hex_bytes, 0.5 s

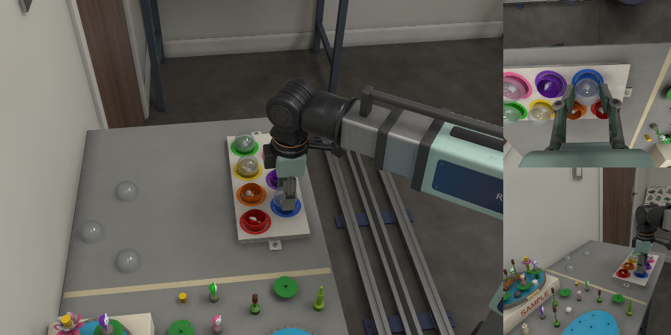R 67 811 716, 0 100 0, 11 0 -99, 41. Base. Camera 861, 0 72 70, 100 0 0

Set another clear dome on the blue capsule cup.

80D80086D8008008006BB800800800
